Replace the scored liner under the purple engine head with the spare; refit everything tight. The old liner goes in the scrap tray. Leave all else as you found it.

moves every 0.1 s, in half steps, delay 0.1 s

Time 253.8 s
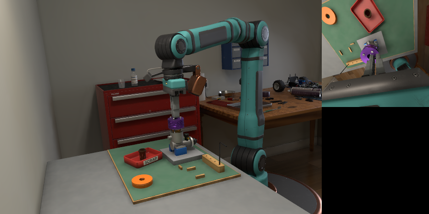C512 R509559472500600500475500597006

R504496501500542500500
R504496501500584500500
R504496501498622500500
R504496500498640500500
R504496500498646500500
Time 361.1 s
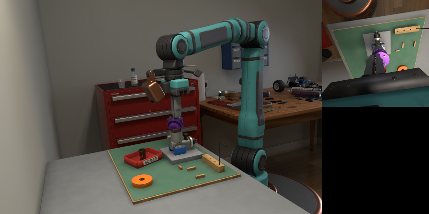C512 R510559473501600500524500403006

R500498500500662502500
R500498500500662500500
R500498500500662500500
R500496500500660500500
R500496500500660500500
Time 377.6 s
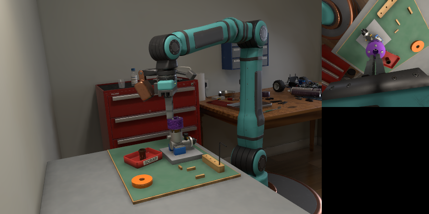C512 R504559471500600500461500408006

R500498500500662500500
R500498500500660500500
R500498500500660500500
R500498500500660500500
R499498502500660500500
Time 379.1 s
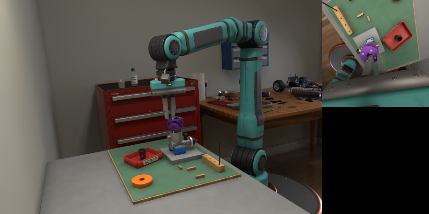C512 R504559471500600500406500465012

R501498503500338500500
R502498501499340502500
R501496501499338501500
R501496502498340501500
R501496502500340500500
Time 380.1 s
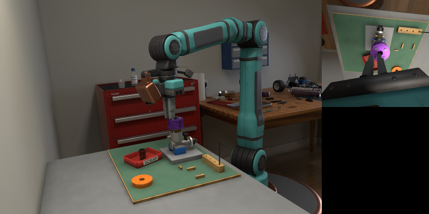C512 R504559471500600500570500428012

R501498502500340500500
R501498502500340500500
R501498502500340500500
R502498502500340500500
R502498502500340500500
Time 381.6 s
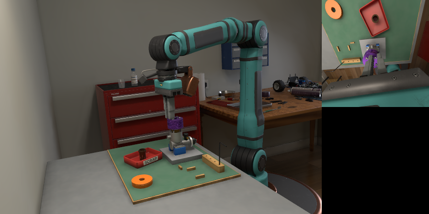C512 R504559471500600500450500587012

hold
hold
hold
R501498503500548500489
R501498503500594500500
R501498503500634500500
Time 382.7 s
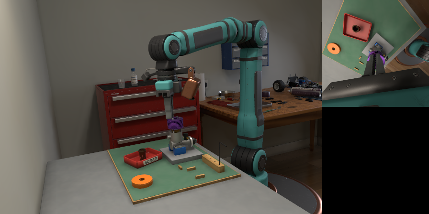C512 R504559471500600500551499586006

R502498499498660501500
R501498499499660501500
R501498498499660502500
R501498498499660502500
R500498498500660502500
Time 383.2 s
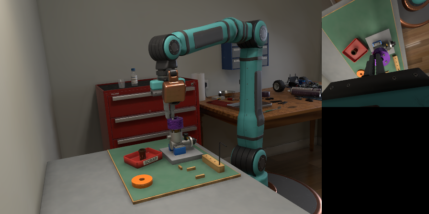C512 R504559471500600500600500500006

R500498498498660502500
R499498498499662503500
R499498498499662503500
R499498498498662501500
R498498499499660502500
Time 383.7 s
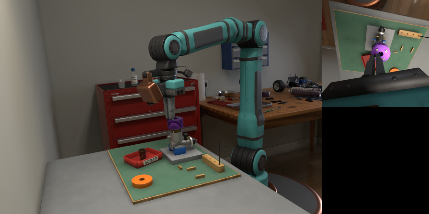C512 R504559471501600500551500414006

R500498500499660502500
R500498500500660502500
R500498500500660502500
R500498500500660502500
R498498501501660502500
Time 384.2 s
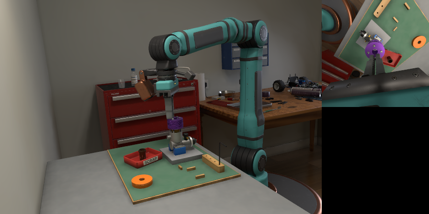C512 R504559471500600500451500413006

R498498501500660500500
R499498501500662500500
R499498502500662500500
R499498502500662500500
R500498502500652500500
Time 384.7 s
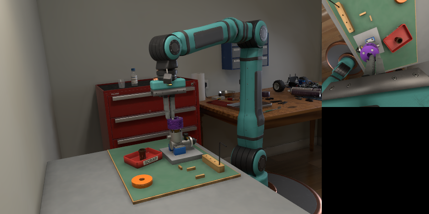C512 R504559471500600500400500498006

R500498502500614500500
R501498502500562500510
R501498502500484500506
R501496502500420500500
R504496502500374500500
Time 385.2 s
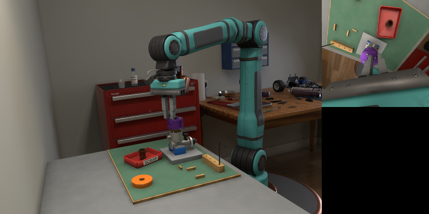C512 R504559471500600500412500547012

R503496501500352500500
R502498501500342500500
R502498502500340500500
R502498502500340500500
R501498503499340502500
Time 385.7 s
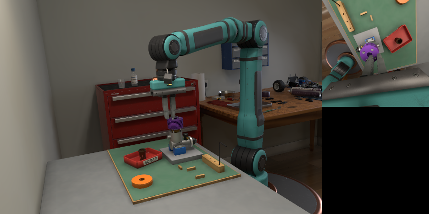C512 R504559471500600500411500455012

R502498501499340502500
R501498501499340501500
R501498502500338500500
R501498502500338500500
R502498502500338500500
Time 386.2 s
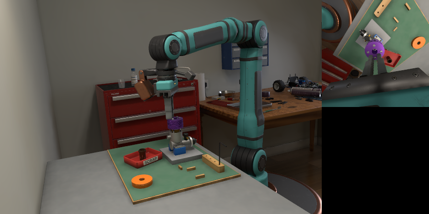C512 R504559471500600500494500400012

R502498502500340500500
R501498502500340500500
R501498503500340500500
R502498501500340500500
R501498502500340500500
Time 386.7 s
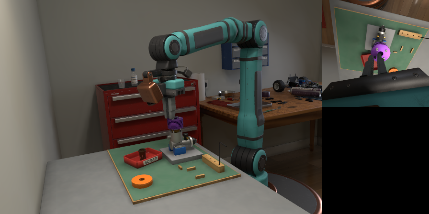C512 R504559471500600500583500444012

R501496502500340500500
R501496502500340500500
R502498502500340500500
R502498502500340500500
R502498501500338500500
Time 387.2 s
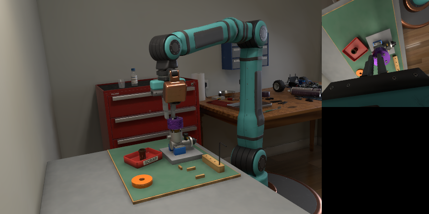C512 R504559471499600500590500543012

R502498501500338500500
R501498501501338499500
R501498502502340499500
R501498502502340499500
R500498502500348500500
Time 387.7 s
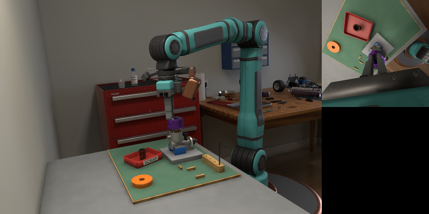C512 R504559471500600500508500600012

R502498502500386500500
R502498502500430500500
hold
hold
hold
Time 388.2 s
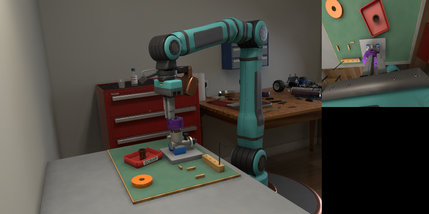C512 R504559471500600500450500587012

hold
hold
R502496501500548500489
R502496501500594500500
R502498501500634500500
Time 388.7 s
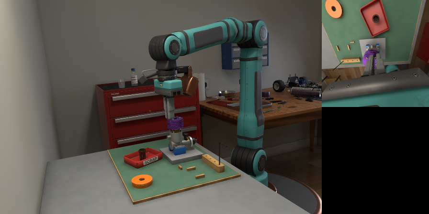C512 R504559471500600500464500593006

R502498501500650500500
R502498500500656500500
R502498500498660500500
R502498500498660500500
R502496499498662501500
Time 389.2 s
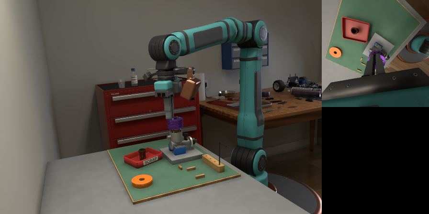C512 R504559471500600501559499581006

R502496499498660501500
R503496500499660501500
R503496499499660502500
R502496501499660502500
R500496500500662502500
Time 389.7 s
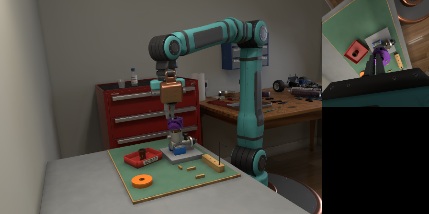C512 R504559471500600501600500490006

R500496500498662502500
R500496500498662501500
R500496500498660501500
R500496500499660501500
R500496500499660502500
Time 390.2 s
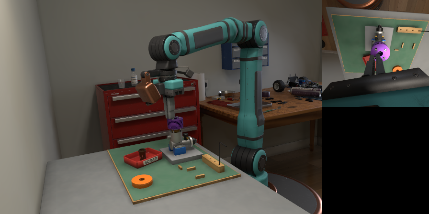C512 R504559471500600500542500409006

R500496500499660502500
R500496500500660500500
R500496500500660500500
R500496500500662500500
R500496500500662500500
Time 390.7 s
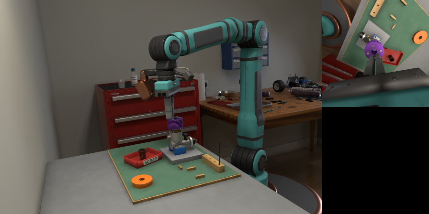C512 R504559471500600500443500418006

R500496500500662500500
R501496501500660500500
R501496503500660500500
R501496503500660500500
R500496502500654500500
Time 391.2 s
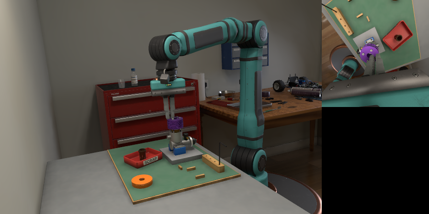C512 R504559471500600500400500508006

R500496502500614500500
R501496502500562500510
R501496502500484500506
R501496502500420500500
R503498501500374500500
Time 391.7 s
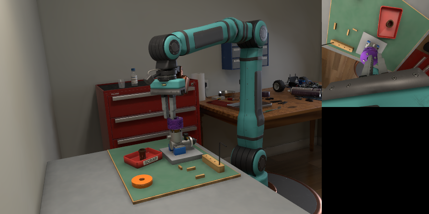C512 R504559471500600500409500540012

R503498501500352500500
R502498501500344500500
R502498502500340502500
R502498502500340502500
R501498503499340502500
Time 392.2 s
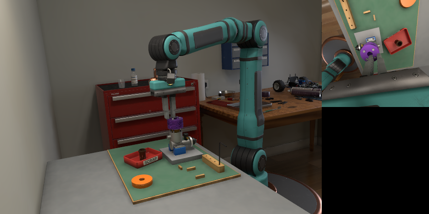C512 R504559471500600500416500446012

R502498501500340500500
R501498501500340500500
R501498502500338500500
R501498502500338500500
R502498502500338500500
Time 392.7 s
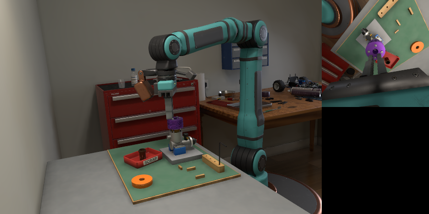C512 R504559471500600500504500400012

R502498502500340500500
R501498502500340500500
R501498503500340500500
R502498501500340500500
R501498502500340500500
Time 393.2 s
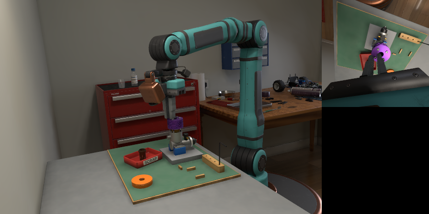C512 R504559471500600501588500453012

R501498502500340500500
R501496502500340500500
R500496502500340500500
R502498502500338498500
R502498501501338498500
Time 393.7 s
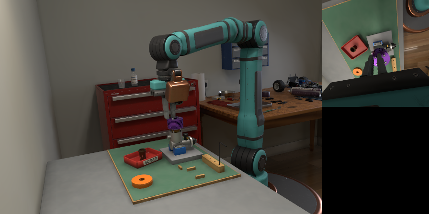C512 R504559471499600500585500552012

R502498501501338498500
R501498501500340500500
R501498502500340500500
R501498502500340500500
R502498502500348500500
